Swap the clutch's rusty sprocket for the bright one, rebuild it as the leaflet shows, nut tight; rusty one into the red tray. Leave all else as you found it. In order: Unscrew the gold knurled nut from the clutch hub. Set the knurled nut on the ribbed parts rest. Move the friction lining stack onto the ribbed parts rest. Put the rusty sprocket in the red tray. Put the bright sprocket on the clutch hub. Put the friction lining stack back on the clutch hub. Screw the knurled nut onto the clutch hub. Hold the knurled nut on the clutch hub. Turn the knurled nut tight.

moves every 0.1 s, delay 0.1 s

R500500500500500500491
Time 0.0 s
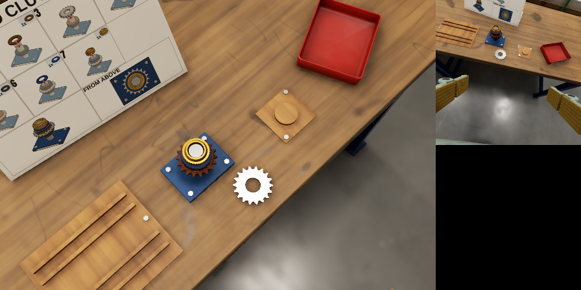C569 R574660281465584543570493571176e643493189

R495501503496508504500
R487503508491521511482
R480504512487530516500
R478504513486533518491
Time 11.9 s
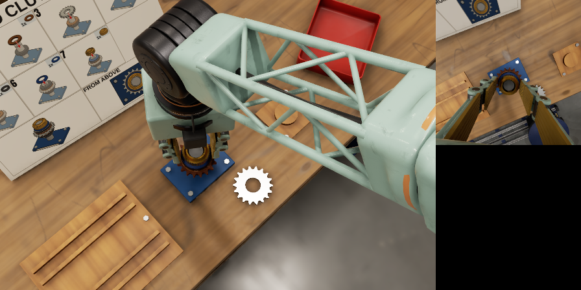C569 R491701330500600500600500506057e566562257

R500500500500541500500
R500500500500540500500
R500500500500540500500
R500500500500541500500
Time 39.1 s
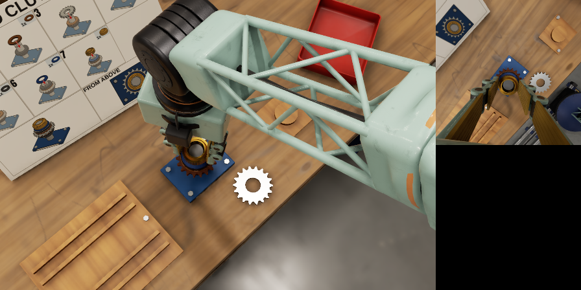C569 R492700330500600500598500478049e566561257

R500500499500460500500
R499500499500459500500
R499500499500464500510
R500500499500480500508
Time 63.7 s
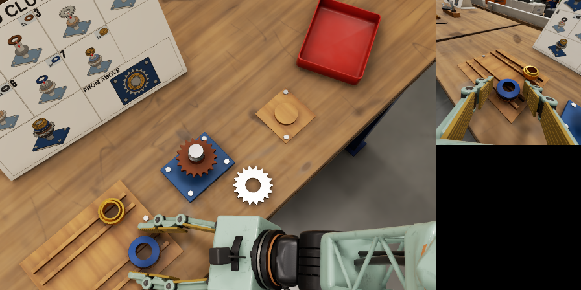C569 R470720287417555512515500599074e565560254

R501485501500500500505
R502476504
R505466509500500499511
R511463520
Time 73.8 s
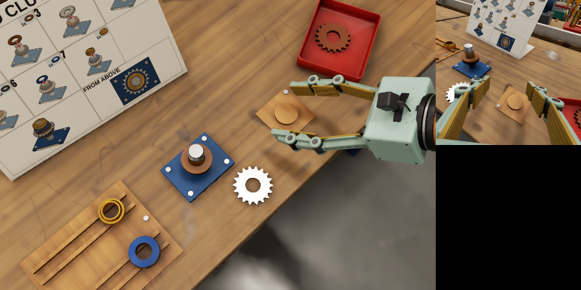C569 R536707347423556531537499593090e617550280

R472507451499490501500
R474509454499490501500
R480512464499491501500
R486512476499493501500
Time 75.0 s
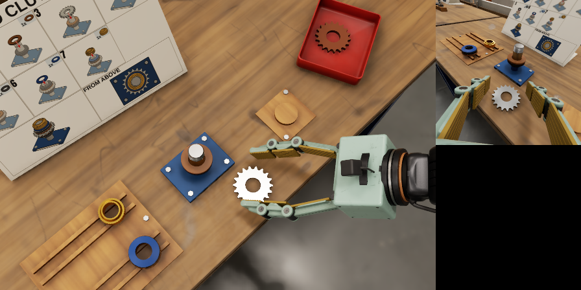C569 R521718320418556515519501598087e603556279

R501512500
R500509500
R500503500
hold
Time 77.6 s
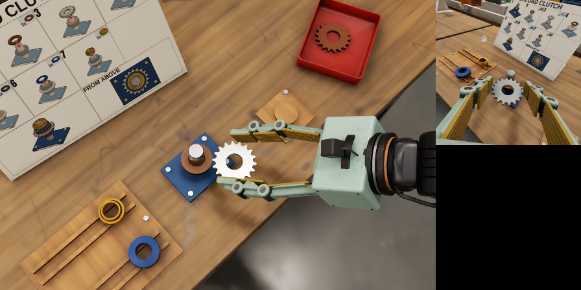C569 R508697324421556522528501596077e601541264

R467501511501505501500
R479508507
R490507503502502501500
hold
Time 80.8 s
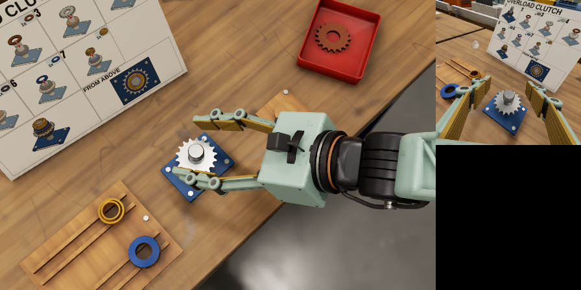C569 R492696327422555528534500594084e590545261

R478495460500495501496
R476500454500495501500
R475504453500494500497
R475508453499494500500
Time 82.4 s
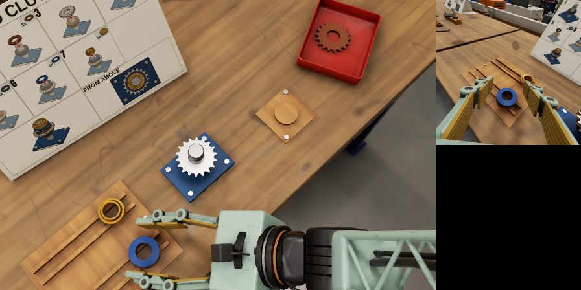C569 R471710287417554513515500599076e569552250

R499521502
R499524501
R500518500500500500500
R501512500
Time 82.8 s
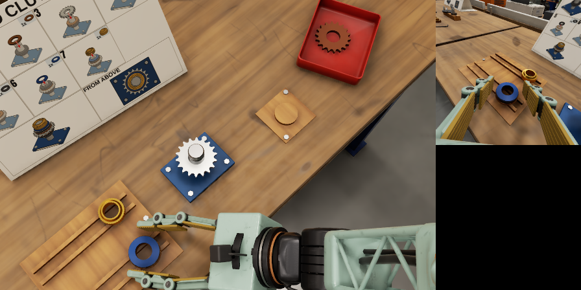C569 R470717287417554512515500599073e566558253

R500509500
R500504500
R500501500
hold
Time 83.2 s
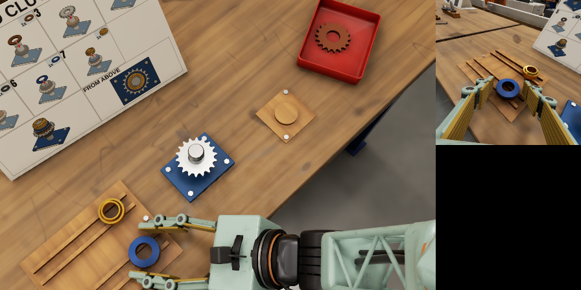C569 R470720288417554512515500599073e565561254

R500500500500500500460
R500500500500500500460
R500500500500500500460
R500500500500500500460
R500500500500500500460
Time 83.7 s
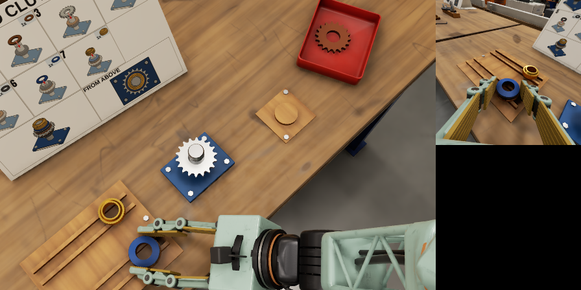C569 R470720288417554512515500599059e565561254

R500500500500500500490
R500500500500500500490
R500500500500500500490
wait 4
R500493500
R500485500
R502473503500501499500
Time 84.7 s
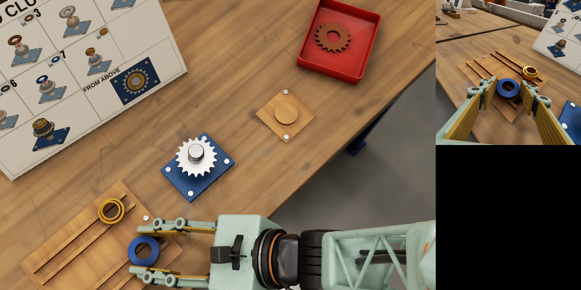C569 R470719288417554512515500599058e565560254

R505464508500503499500
R511459518500504500500
R516460529500505500500
R521467539500505500500
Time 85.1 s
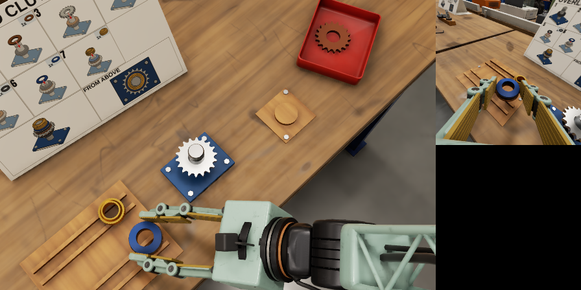C569 R473705291418555516519500598058e572549249

R524475543500505500500
R526484546500506501500
R526490547501506501500
R525495546501506501500
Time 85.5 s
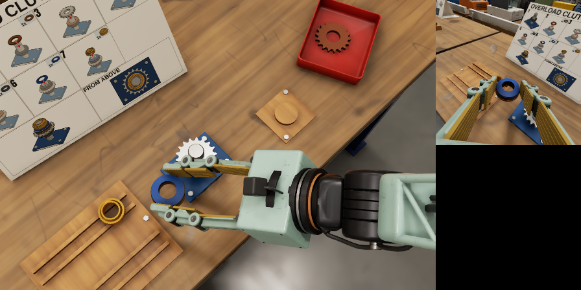C569 R484694312420555522527501596058e585541252

R524501543501506500500
R518507532501505500500
R511510521501504500500
R505507510
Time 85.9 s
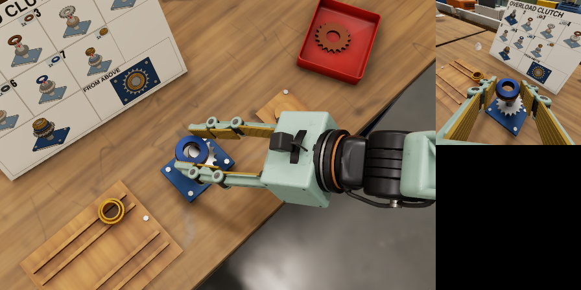C569 R493695328421555527533501594058e592543260

hold
hold
hold
R500503500
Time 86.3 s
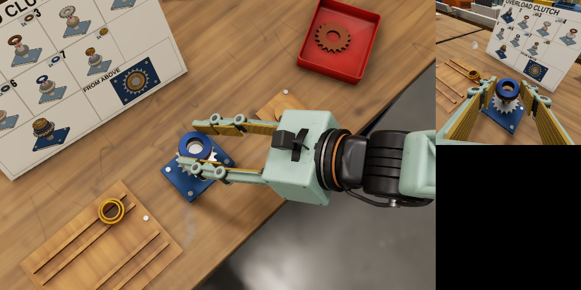C569 R494696329421555529534500594058e591545262

R500506500
R500508500
R500507500
R500507500
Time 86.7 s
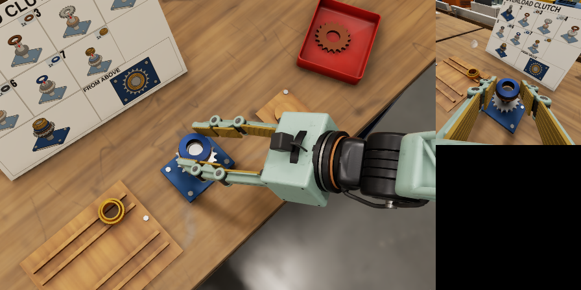C569 R494699329421555529534500594058e591546263

R500508500
R499511500
R500512500
R500514500
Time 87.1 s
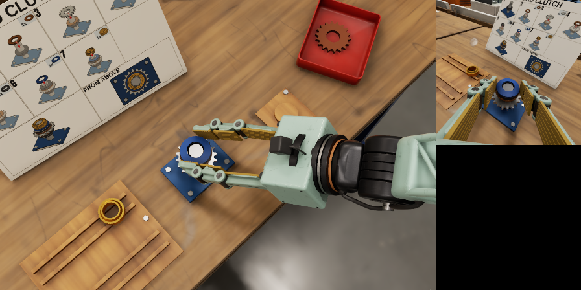C569 R494703329421555529534500594058e589549264

R500512500
R499507500
hold
hold
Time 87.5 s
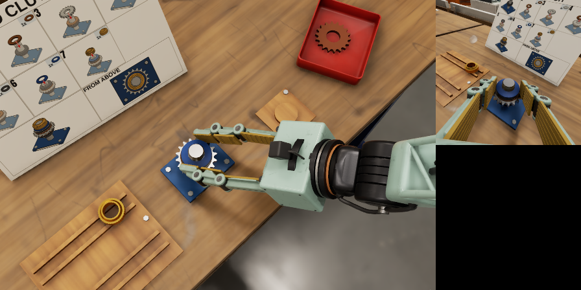C569 R494707329421554529534500594058e588552267

R499500500500500500514
hold
hold
hold
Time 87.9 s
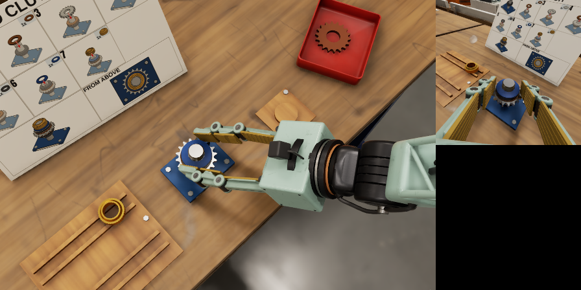C569 R494707329421555529534500594068e588552267

hold
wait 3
R500493500
R500484500
R501477500
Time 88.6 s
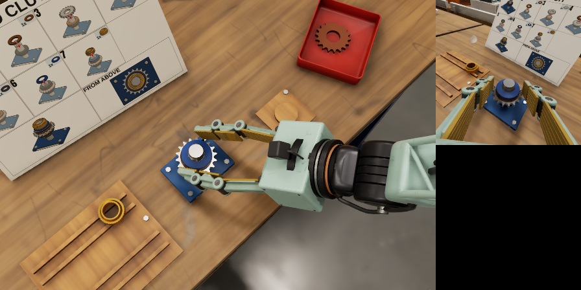C569 R494706329421554529535500594072e588552266

R499476499499500499500
R492480495498496495500
R485486491497493490497
R482492492497492489500
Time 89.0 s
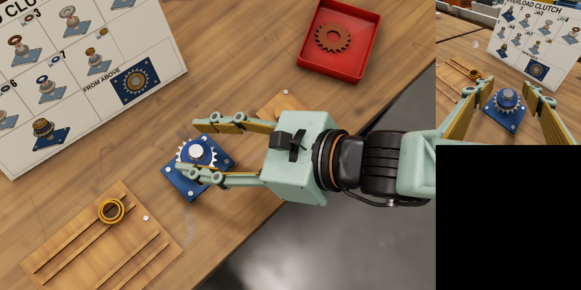C569 R493696328422557527533500595072e591544261

R483495491497493490500
R484497492497493490500
R484498492498493490500
R484499492499494491500
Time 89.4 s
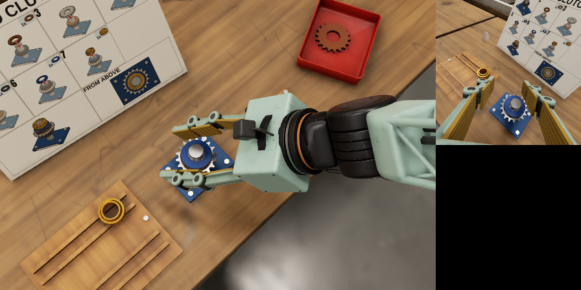C569 R485694325429569515522501598069e589541256

R484500491499494492500
R484500491499494491500
R484501491499494491500
R484502491499493491500
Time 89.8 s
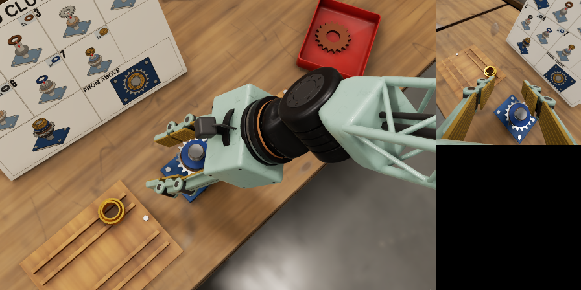C569 R478694321438578508513500599069e584542253

R483503492499493490497
R481503490499493489500
R480504489500492488500
R478506488501491487500
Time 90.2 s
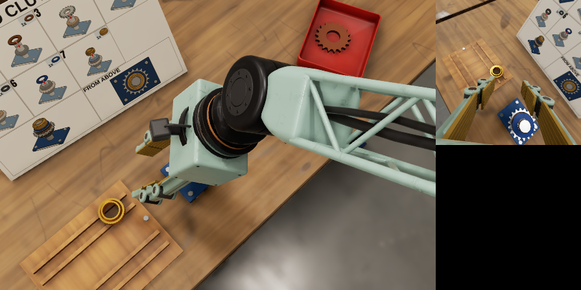C569 R471695317450587500502501600066e577547251

R476509488501490486500
R475511486502490485500
R475513487503490485500
R476516488504489485500
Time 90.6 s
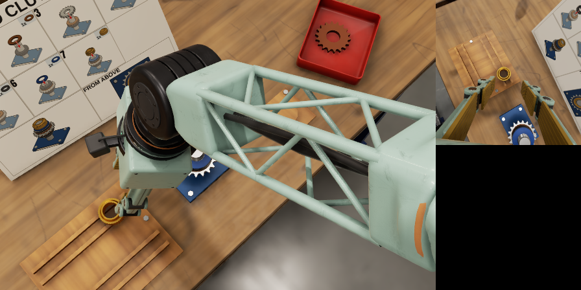C569 R461698312469595495488501599066e563557249

R479520489504489485500
R484524491504490486500
R490525494505491488500
R495520497504493492500
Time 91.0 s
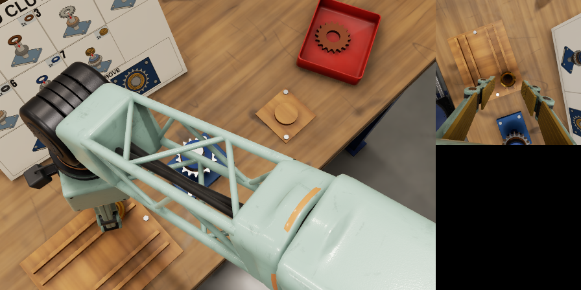C569 R452705308492600497472501596066e547575246

R498510498502497496500
R500502499
hold
hold
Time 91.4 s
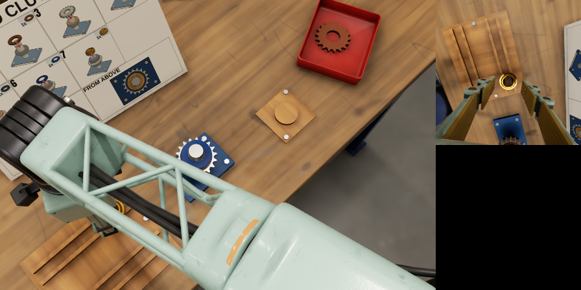C569 R451711307501600500467501594066e541583245

hold
R500510500500500500497
R500519500500500500497
R499522500
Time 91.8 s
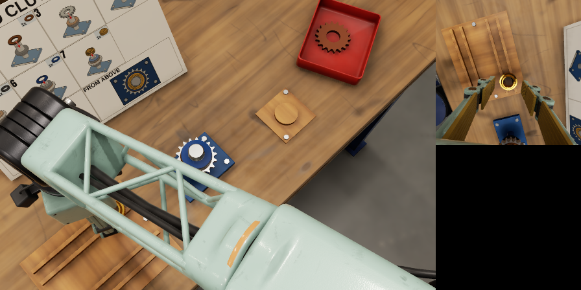C569 R451712307500600500467500594066e541583245

R500516500
R500511500
R500509500
hold
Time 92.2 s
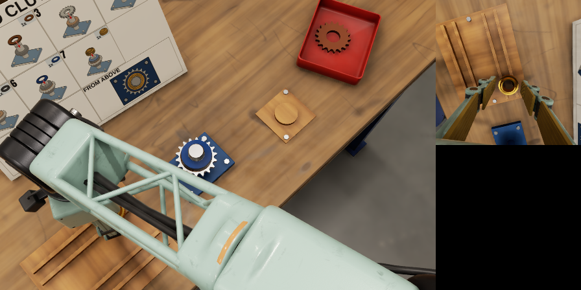C569 R451719307501600500467501594063e540587246

hold
hold
R500500500500500500460
R500500500500500500460
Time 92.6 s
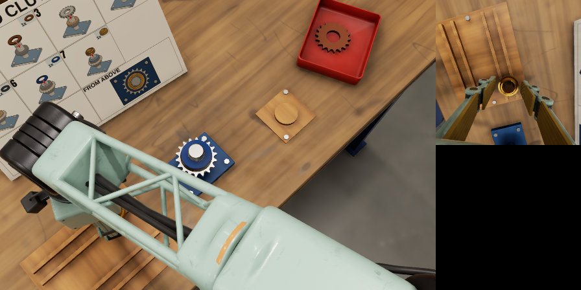C569 R451720307500600500467500594063e540587246

R500500500500500500460
R500500500500500500460
R500500500500500500460
R500500500500500500490
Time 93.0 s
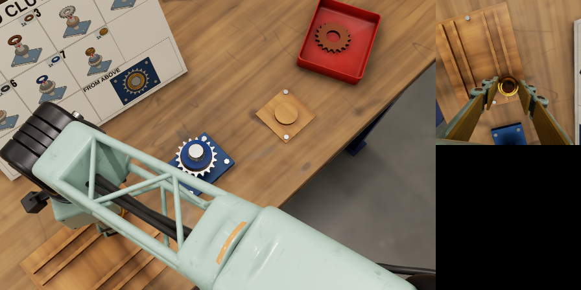C569 R451720307500600500467500594049e540587246

R500500500500500500490
R500500500500500500490
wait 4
R500495500
R500488500500497500500
R502477501500486500500
R504471502500475500500
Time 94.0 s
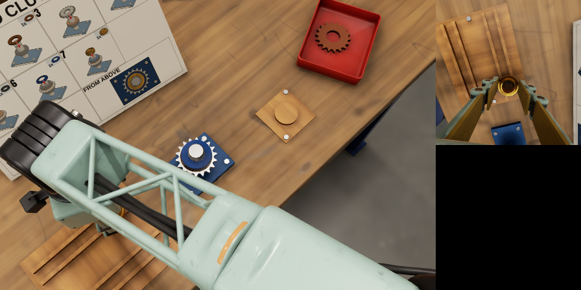C569 R451718307500600500465500594049e540586246

R508470505500470500500
R512471508499469500500
R517475510499468499500
R520477511499468499500
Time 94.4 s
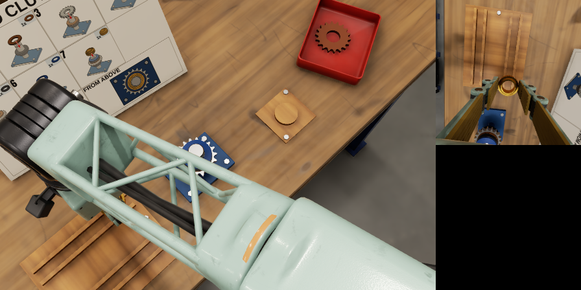C569 R454706309499600500430499571049e544578245

R522481512500468499500
R523483514500468499500
R525486515500468499500
R526489515500468499500
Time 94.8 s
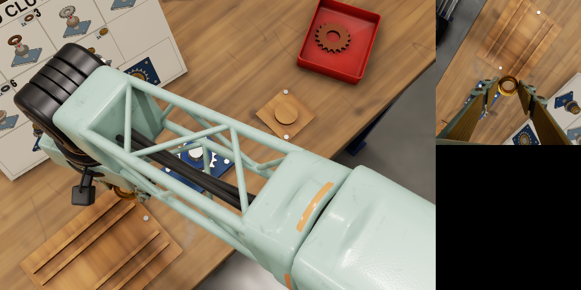C569 R463697314500600500404500529049e551570247

R527492515500468499500
R527493516500468499500
R527495516500468499500
R528497516500468499500
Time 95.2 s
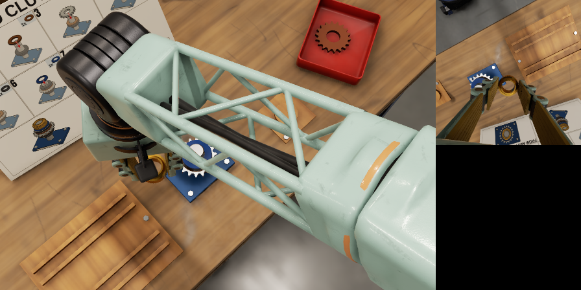C569 R475694321500600500402500481049e558564250

R527501516500468500500
R527502516500469499500
R522506514500472499500
R516509510500477499500
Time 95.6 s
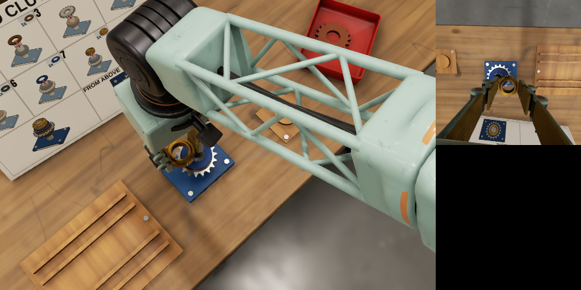C569 R487694328499600500422499437049e565560254

R509507505500487499500
hold
hold
R500499499501500500500
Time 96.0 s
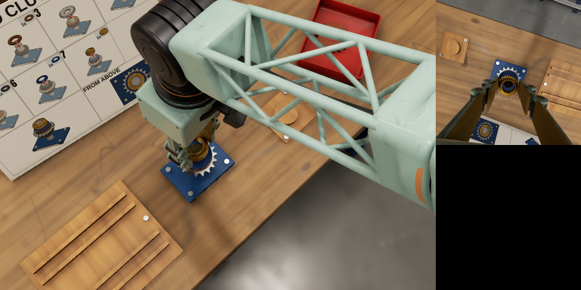C569 R491696330500600499438499422049e567560256

hold
R500499500
hold
R500503500
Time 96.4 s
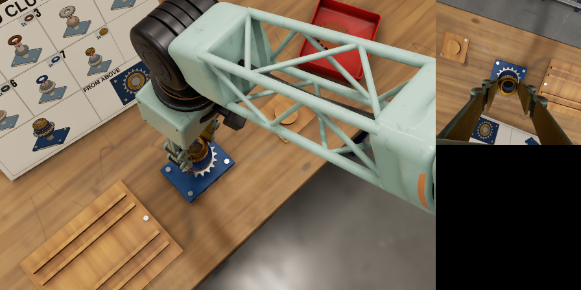C569 R491696330500600500438500422049e567560256

R501506499
R501507499
R501507500
R500506500
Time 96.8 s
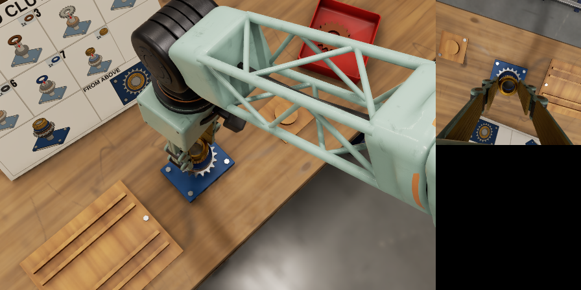C569 R491699330500600500438500422049e567560256

R499506500
R499503500
hold
hold
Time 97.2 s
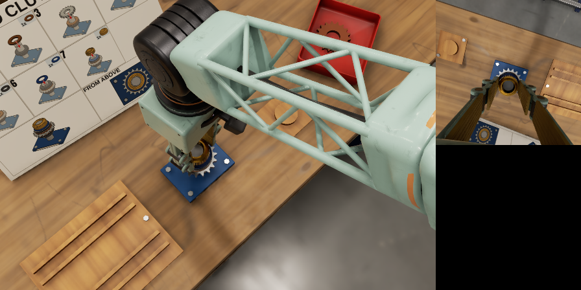C569 R492700330500600500438500422049e566561257

R499501500500517500500
R499501500500534500500
R499501500500540500500
R499501500500540500500
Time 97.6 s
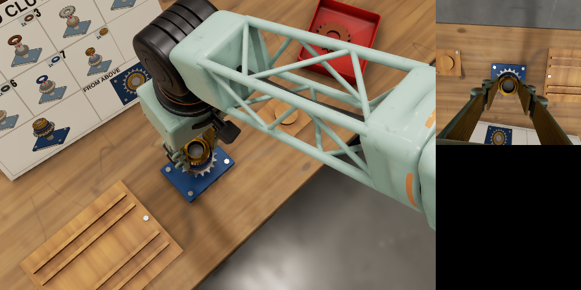C569 R492700330500600500416500446049e566561257

R499501500500540500500
R499501500500540500500
R499501500500540500500
R500501500500540500500
